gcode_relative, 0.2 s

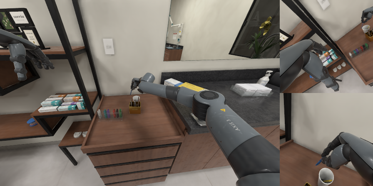R 833 -28 985, 24 40 -88, 95 6 29, 0, tips 16 38 123, 24 50 124, 6 45 64, -14 43 56. L 519 331 1251, 0 0 -100, -100 0 0, 96, tips 17 13 122, 29 -106 123, 6 -107 125, -18 -107 121. Camera 139 -10 1362, 85 -10 -53, -11 -99 0

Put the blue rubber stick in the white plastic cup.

T1 G91 G1 X6.1 Y-32.4 Z-4.5 A0.9 B-0.1 C3.1 S0.1
